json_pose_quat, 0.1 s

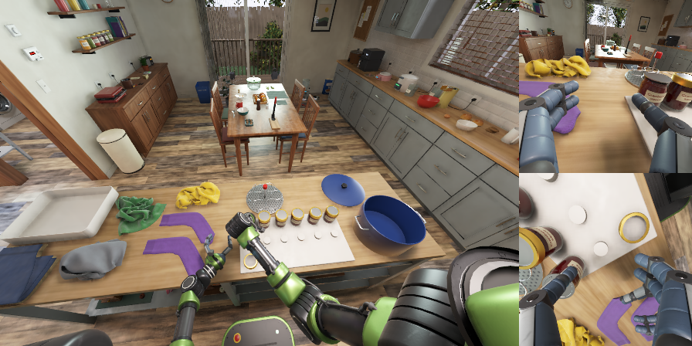R 499 2 1010, 1 0 -100, -89 46 0, 82, tips 0 -50 146, 12 49 147, -12 49 147. L 512 148 977, 99 -11 -12, -11 -99 0, 76, tips 0 47 145, 12 -46 147, -12 -46 146. Base. Camera 113 -8 1834, 70 -8 -71, -11 -99 0
{"right": {"position": [0.499, 0.002, 1.010], "rotation": [0.004, -0.518, 0.855, 0.000], "gripper": 0.082, "thumb": [0.000, -0.050, 0.146], "index": [0.012, 0.049, 0.147], "middle": [-0.012, 0.049, 0.147]}, "left": {"position": [0.512, 0.148, 0.977], "rotation": [0.037, 0.748, -0.042, 0.661], "gripper": 0.076, "thumb": [0.000, 0.047, 0.145], "index": [0.012, -0.046, 0.147], "middle": [-0.012, -0.046, 0.146]}, "base": [0.000, 0.000, 0.000]}

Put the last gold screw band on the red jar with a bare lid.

{"right": {"position": [0.437, 0.002, 0.970], "rotation": [0.003, -0.669, 0.744, 0.001]}, "left": {"position": [0.513, 0.148, 0.977], "rotation": [0.037, 0.749, -0.041, 0.660], "thumb": [0.000, 0.048, 0.145], "index": [0.012, -0.046, 0.146]}}
